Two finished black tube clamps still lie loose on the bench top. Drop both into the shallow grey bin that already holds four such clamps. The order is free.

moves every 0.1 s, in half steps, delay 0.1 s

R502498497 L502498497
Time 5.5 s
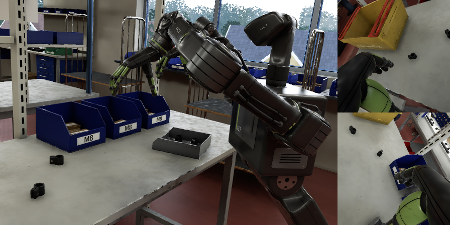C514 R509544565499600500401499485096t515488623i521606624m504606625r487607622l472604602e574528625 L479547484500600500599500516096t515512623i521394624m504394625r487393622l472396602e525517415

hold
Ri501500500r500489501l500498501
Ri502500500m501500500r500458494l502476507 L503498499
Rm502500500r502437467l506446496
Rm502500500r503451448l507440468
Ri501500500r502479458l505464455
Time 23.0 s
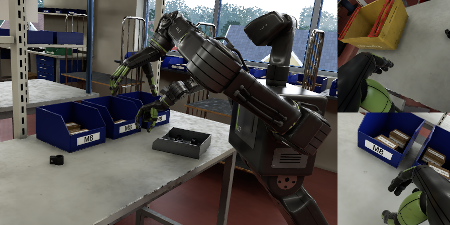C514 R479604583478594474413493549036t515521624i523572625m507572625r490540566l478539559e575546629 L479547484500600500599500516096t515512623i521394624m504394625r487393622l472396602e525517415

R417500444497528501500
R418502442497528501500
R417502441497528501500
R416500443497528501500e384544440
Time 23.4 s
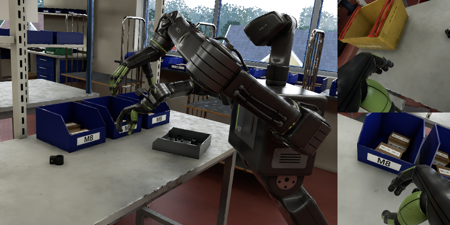C514 R459605571473593476426495567036t515521624i523572625m507572625r490540566l478539559e546560624 L479547484500600500599500516096t515512623i521394624m504394625r487393622l472396602e525517415

R417500444499528502500e392532431
R417500444499528502500
R417502441497526501500
R417500441496526502500
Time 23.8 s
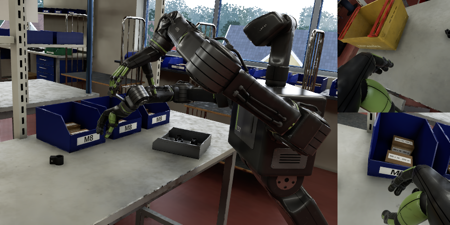C514 R440606559468593480441497581036t515521624i523572625m507572625r490540566l478539559e522568609 L479548484500600500599500516096t515512623i521394624m504394625r487393622l472396602e525517415

R416502443498528503500
R417504444499528502500e432502394
R422510447499526502500
R434520454498524503500
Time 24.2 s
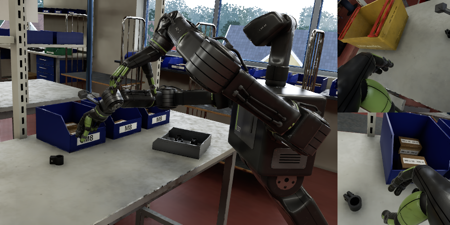C514 R419607545464592486462499592036t515521624i523572625m507572625r490540566l478539559e502571581 L479547484500600500599500516096t515512623i521394624m504394625r487393622l472396602e525517415

R455528467498518503500
R476528482499512502500
R493522496499508502500
R500510500
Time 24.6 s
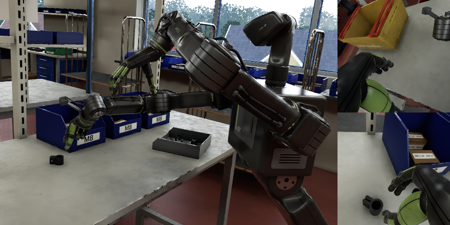C514 R412613541462592489471500596036t515521624i523572625m507572625r490540566l478539559e498573570 L479548484500600500599500516096t515512623i521394624m504394625r487393622l472396602e525517415

hold
hold
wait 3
R504496500
hold
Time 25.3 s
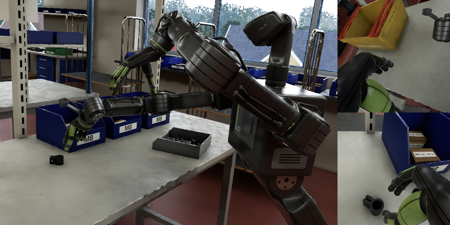C514 R412614541461591489472500596036t515521624i523572625m507572625r490540566l478539559e498574569 L479547484500600500599500516096t515512623i521394624m504394625r487393622l472396602e525517415

hold
R503498499
hold
Rt500495500i500505500m500505500
R497508498t500493500i500507500m500507500
R489520495
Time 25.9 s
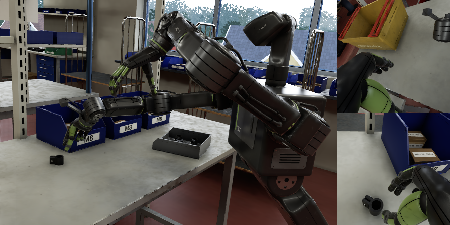C514 R412614541461591489472500596038t515520624i523573625m507573625r490540566l478539559e498574570 L479547484500600500599500516096t515512623i521394624m504394625r487393622l472396602e525517415

R484534492
R482540491
R484538492
R487530494
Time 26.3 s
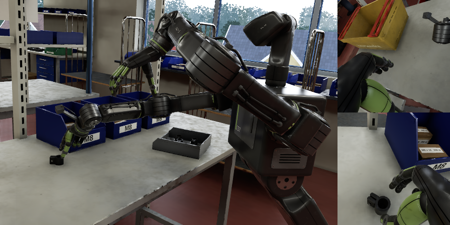C514 R408621540461592489472500596050t515514624i523579625m507579625r490540566l478539559e498576565 L479547484500600500599500516096t515512623i521394624m504394625r487393622l472396602e525517415

R493520496
R497512498
hold
hold
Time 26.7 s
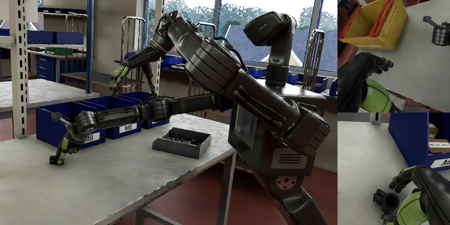C514 R406627539461592489472500596050t515514624i523579625m507579625r490540566l478539559e497578560 L479547484500600500599500516096t515512623i521394624m504394625r487393622l472396602e525517415

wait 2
Rt500506500i500495500m500496500
R503498499t500513500i500488500m500489500
Ri500488500m500488500
Rt500511500i500488500m500488500
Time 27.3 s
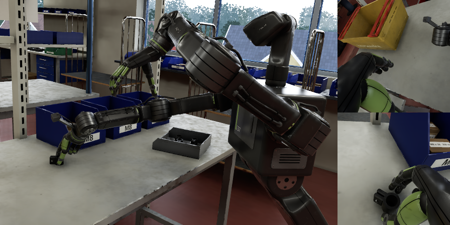C514 R405627539461591489472500596039t515520624i524573626m507574625r490540566l478539559e497578560 L479547484500600500599500516096t515512623i521394624m504394625r487393622l472396602e525517415

Rt500505500i500494500m500495500
Rt500502499i500497499m500499499
Rt501511497i499494498m499496498r500500499l501500499
Rt502520494i498491497m499492497r500500497l501500497
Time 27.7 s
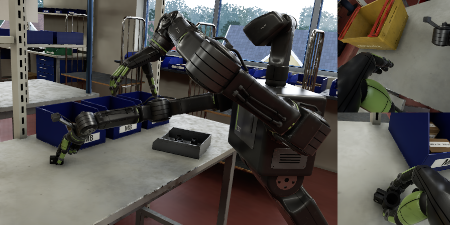C514 R405627539461591489472500596026t515525625i524566626m507566625r490540566l478539559e497578560 L479547484500600500599500516096t515512623i521394624m504394625r487393622l472396602e525517415

Rt502523493i498489497m499491497
Rr500500497l501500497
Rt502523493i499487496m500490496r500500497
Rt502522493l500500498
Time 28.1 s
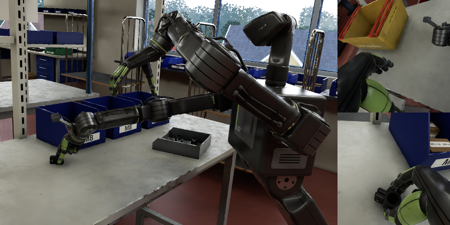C514 R405627539461591489472500596024t515527624i523566626m506566625r490540562l479539556e497578560 L479547484500600500599500516096t515512623i521394624m504394625r487393622l472396602e525517415

Rr500500497l500500498
R503494499
R506482501r500501497l500501498
R508464505e496484514
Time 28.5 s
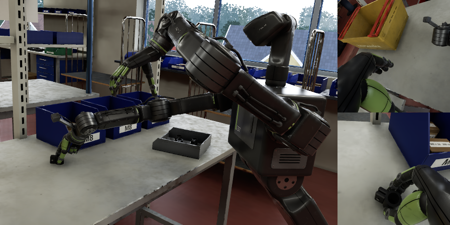C514 R405627539461592489472500596023t515527624i525564625m506566625r490540559l479539554e497578560 L479547484500600500599500516096t515512623i521394624m504394625r487393622l472396602e525517415

R519442512e499474535
R531426519500498500500m500489496r500501499l500501499
R548422532500496500500
R562428544500494500500
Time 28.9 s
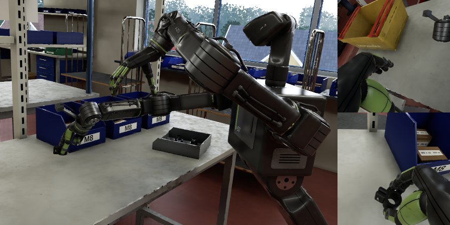C514 R409616542461591489471500596022t515528624i525564625m506566625r490541557l478541552e498574568 L479547484500600500599500516096t515512623i521394624m504394625r487393622l472396602e525517415

R573444553498494499500r499501499l500501499
R583460556498494499500e544488596
R588474560501494498500
R589484561501494498500
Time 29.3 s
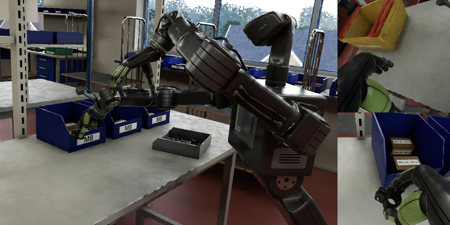C514 R424604553461591486467500595022t515527624i525564625m506566625r490542556l478542551e505571589 L479547484500600500599500516096t515512623i521394624m504394625r487393622l472396602e525517415

R589492561499494497500
R591496562498494499500
R591498562500494500500
R591498562501494498500e588472574
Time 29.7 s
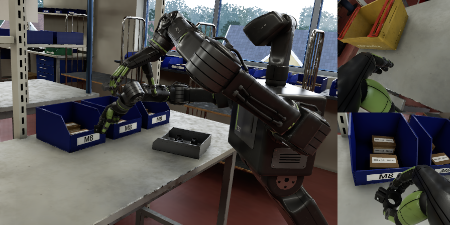C514 R443602566462591485463500593022t515527624i525564625m506566625r490542556l478542551e520569607 L479547484500600500599500516096t515512623i521394624m504394625r487393622l472396602e525517415

R588496562
R588496562498496499500
R591498562498494499500
R591496562500494500500
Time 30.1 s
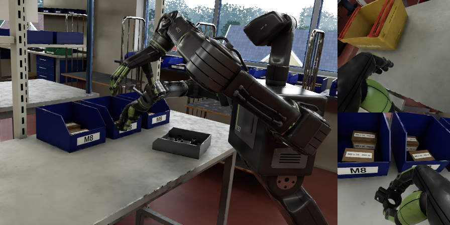C514 R463602580463591484460500592022t515527624i525564625m506566625r490542556l478542551e541562622 L479547484500600500599500516096t515512623i521394624m504394625r487393622l472396602e525517415

R589496561500494500500
R589496561500494500500
R589496561500494500500e639432500
R589496561499494497500
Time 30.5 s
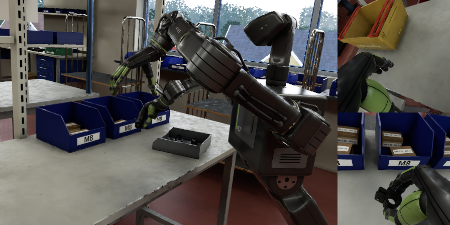C514 R482602594463591482456500590022t515527624i525564625m506566625r490542556l478542551e569548629 L479547484500600500599500516096t515512623i521394624m504394625r487393622l472396602e525517415

R589496561498494499500
R588500560500494500500
R581508555
R567516547500496500500
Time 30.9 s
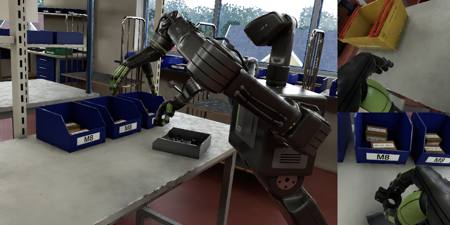C514 R502602607464591480451500587022t515527624i525564625m506566625r490542556l478542551e598534622 L479547484500600500599500516096t515512623i521394624m504394625r487393622l472396602e525517415

R542522531
R521522515500498500500
R507514504
R501504498
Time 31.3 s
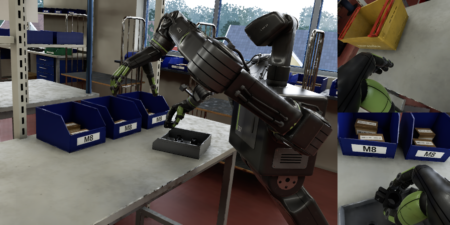C514 R512607614465591479449500586022t515528624i525564625m506566625r490542556l478542551e609531616 L479547484500600500599500516096t515512623i521394624m504394625r487393622l472396602e525517415

hold
hold
hold
hold
